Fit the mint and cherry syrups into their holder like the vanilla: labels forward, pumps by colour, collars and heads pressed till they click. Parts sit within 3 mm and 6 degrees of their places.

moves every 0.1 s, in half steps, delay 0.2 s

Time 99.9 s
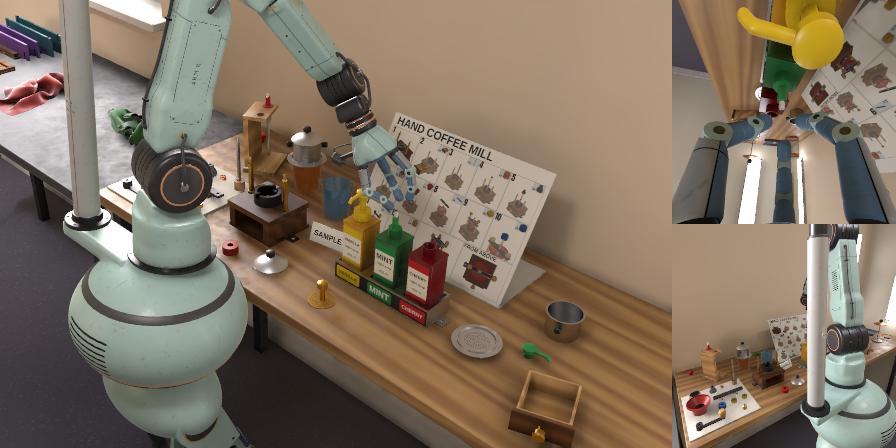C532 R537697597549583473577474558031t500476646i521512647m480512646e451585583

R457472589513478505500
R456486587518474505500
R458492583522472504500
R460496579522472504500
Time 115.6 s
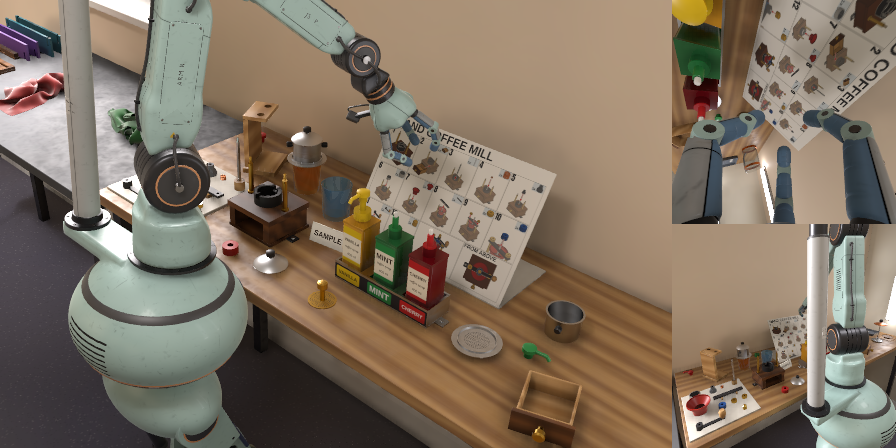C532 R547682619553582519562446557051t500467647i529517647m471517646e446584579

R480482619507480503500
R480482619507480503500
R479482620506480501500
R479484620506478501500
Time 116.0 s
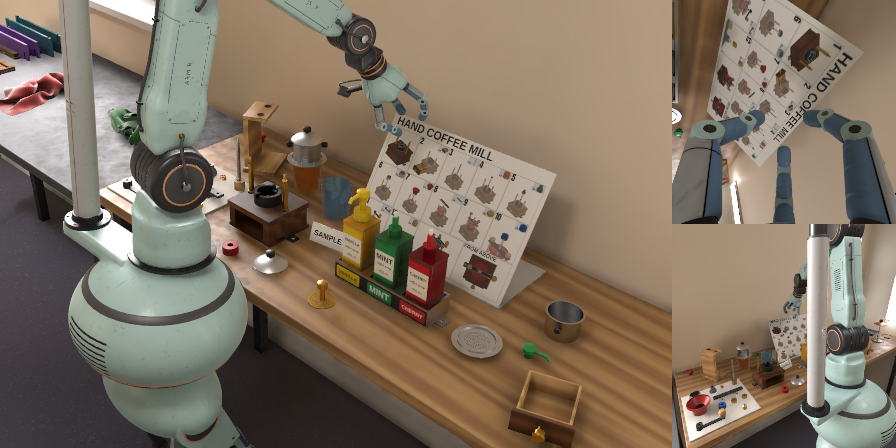C532 R543677645549582531554444563051t500467647i529517647m471517646e449585583

R480490619504478499500
R480500619504480499500
R481520613504482499500
R482542607504482499500
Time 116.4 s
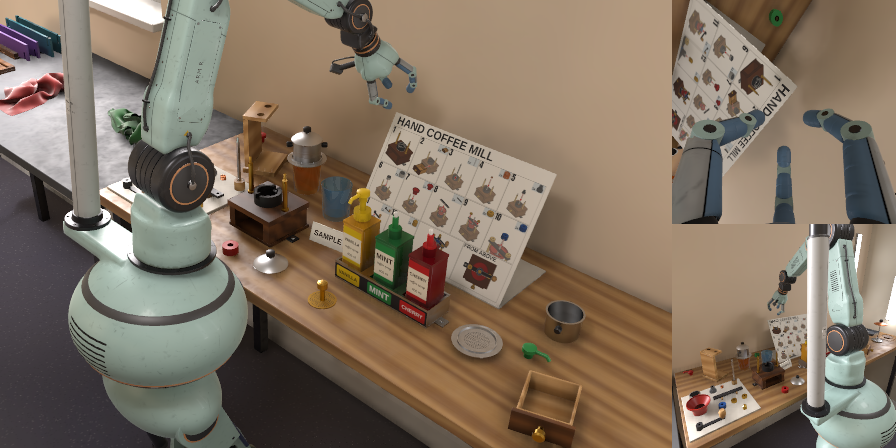C532 R538674671543581540544442569051t500467647i529517647m471517646e455588592

R485570591500482497500
R488594570499482496500
R492610545499484496500
R497618524493486497500
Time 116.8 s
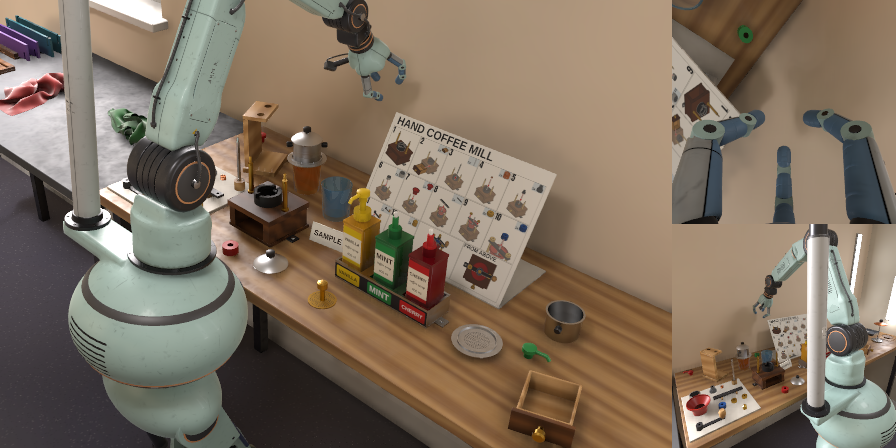C532 R534685692539580546534441573051t500467647i529517647m471517646e462595605

R500618510480488507500
R501616504468488517500
R502606503459490526500
R503600505455490529500
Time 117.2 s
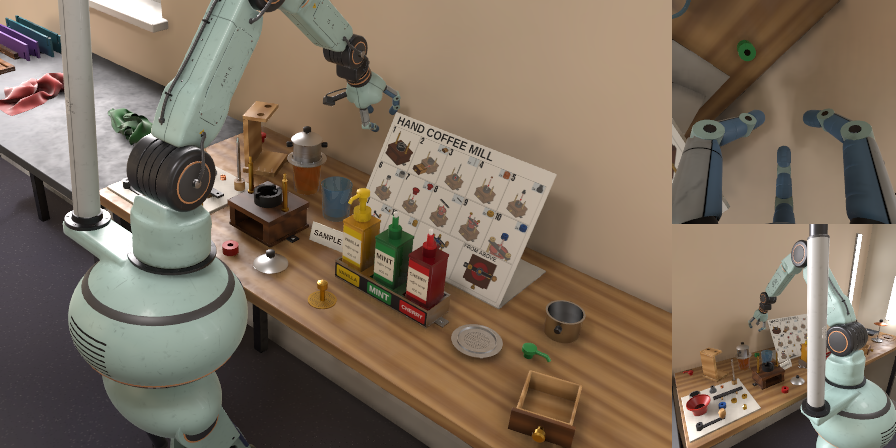C532 R533710697532585541528450582051t500467647i529517647m471517646e472606618

R503598505456490531500
R504594502463492528500
R503586500473494521500
R501572502482496513500
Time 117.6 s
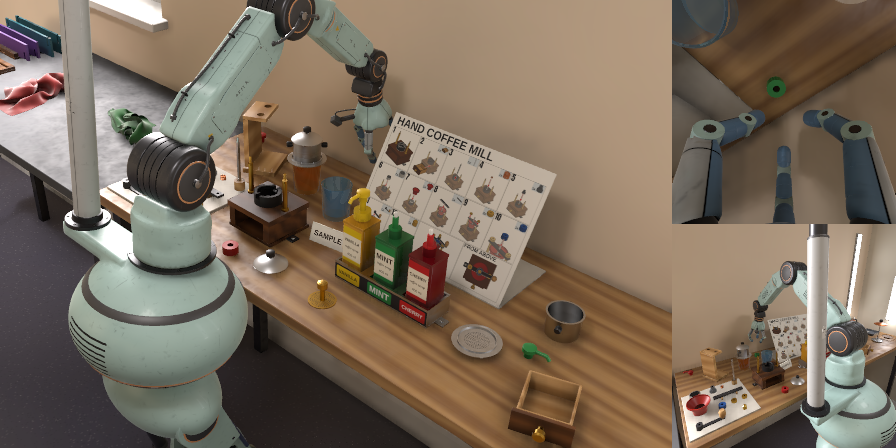C532 R533732698510599513528485595051t500467647i529517647m471517646e483628632

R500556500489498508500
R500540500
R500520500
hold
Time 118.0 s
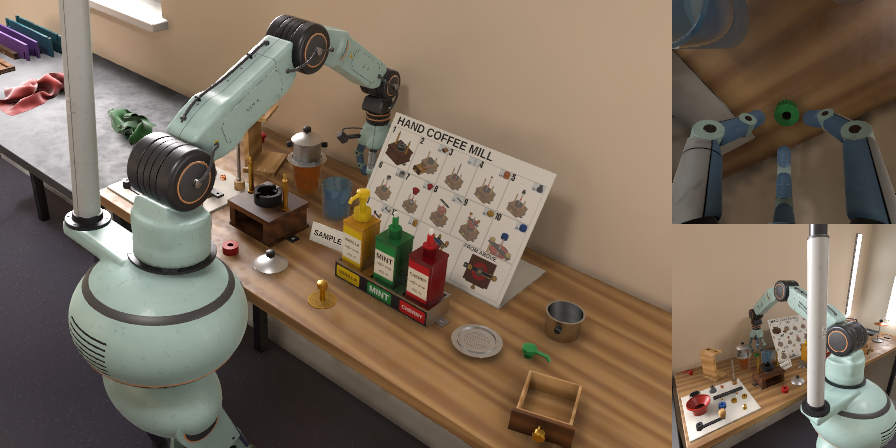C532 R533747697500600500526500597051t500467647i529517647m471517646e487642637

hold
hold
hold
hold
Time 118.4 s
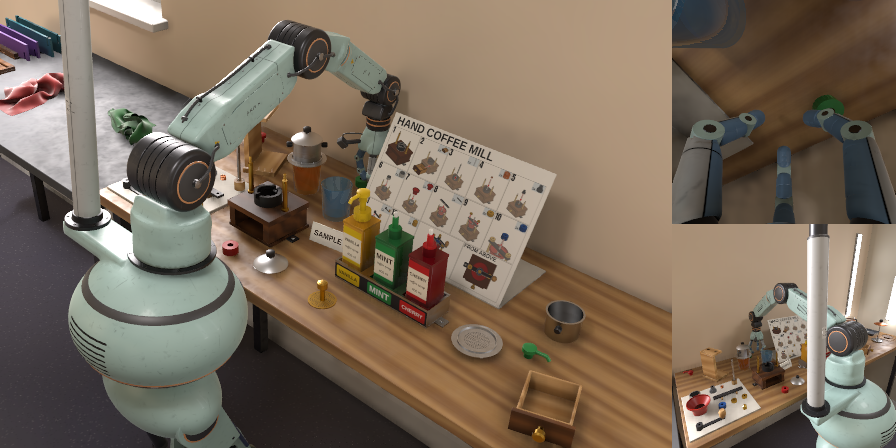C532 R533749697500600500526500597051t500467647i529517647m471517646e487642637

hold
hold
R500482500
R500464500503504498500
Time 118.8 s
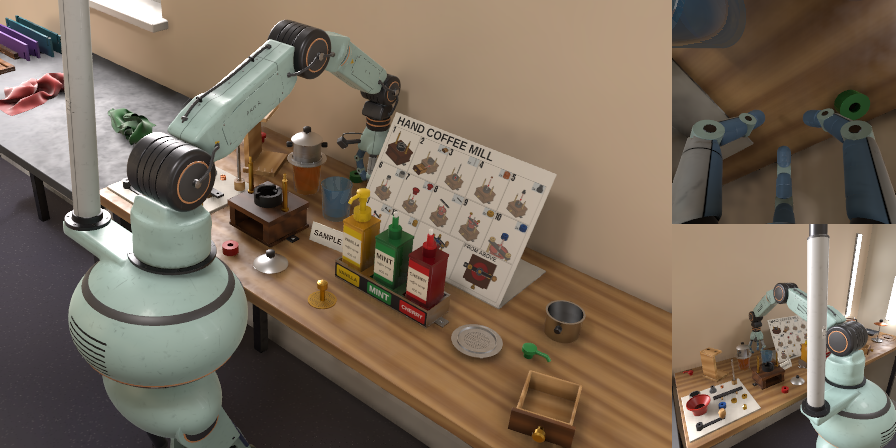C532 R533749697500600500526500597051t500467647i529517647m471517646e487642637

R497444502513508491500
R493432505521512485500
R490422510531518478500
R487424516540522477500
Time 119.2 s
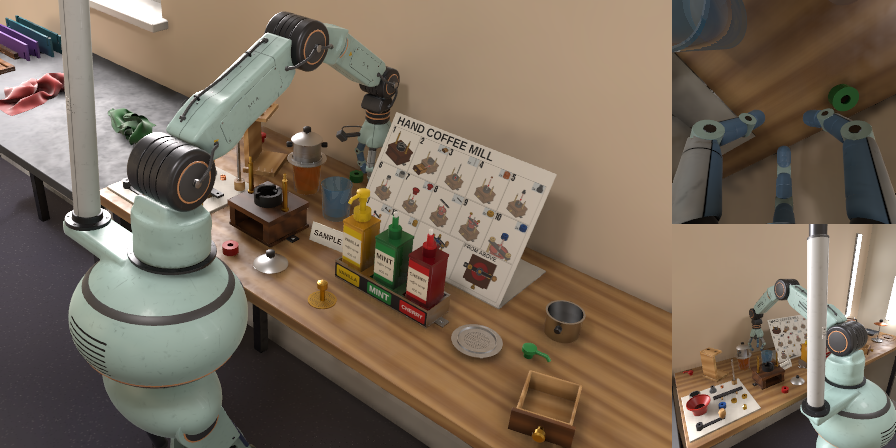C532 R533740698505600507530492595051t500467647i529517647m471517646e483630633

R481426528544522479500
R476436539541524486500
R470468558527528501500
R466502570510528515500
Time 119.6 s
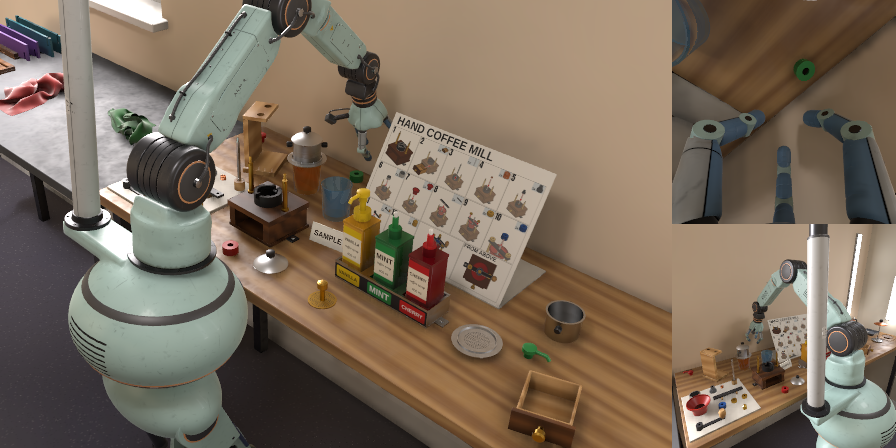C532 R530723703523591533541460582051t500467647i529517647m471517646e474613625

R474540560488526525500
R486564539473524531500
R496574522466520531500
R499574513463518528500
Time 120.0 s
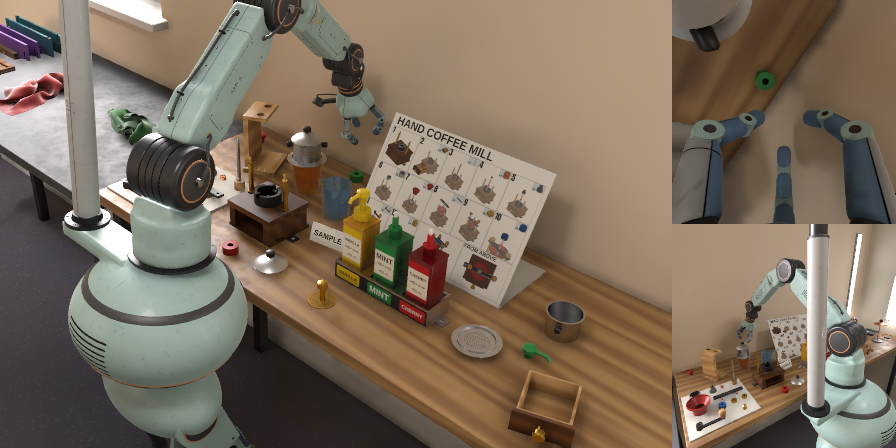C532 R524726716519594529561466571051t500467647i529517647m471517646e474625635

R499570508470516521500
R499564506479512515500
R500550503489508508500
R500536500494504502500
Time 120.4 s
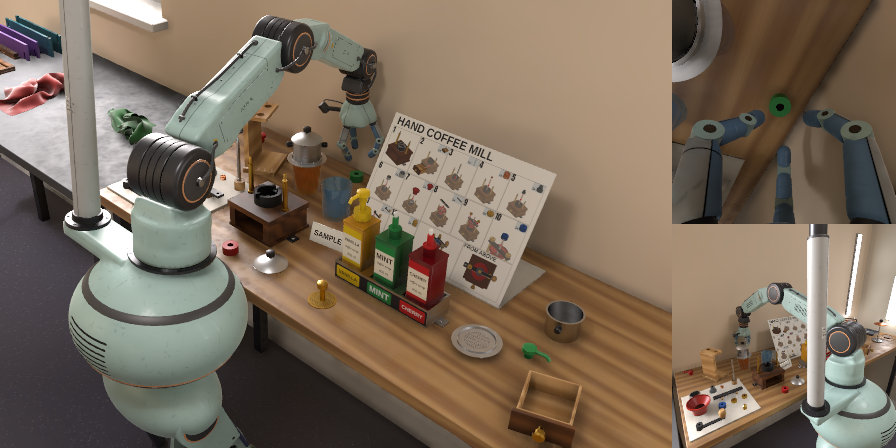C532 R523742718503600504575495566051t500467647i529517647m471517646e480651646

R501518502
R501506502500500500500
hold
hold
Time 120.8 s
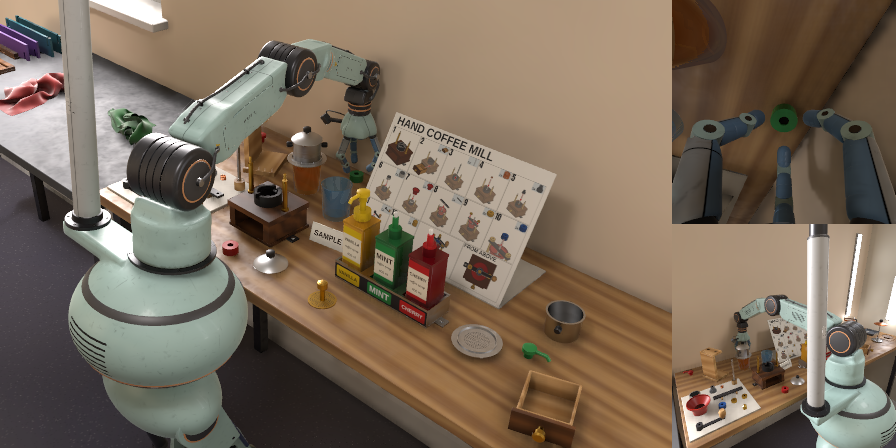C532 R523749718500600500576500565051t500467647i529517647m471517646e480657647

R499508498
R500518497
R500524497
R500526500t500506500i496497500m504498500
